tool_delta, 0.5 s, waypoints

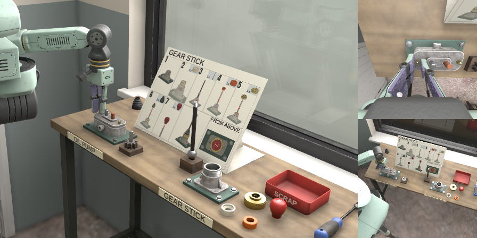R -233 626 1502, 0 100 0, 70 0 -71, 14. Base. Camera 700, 2 40 92, 100 -5 0

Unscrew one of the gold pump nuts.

R500501500500500559486 B500500500
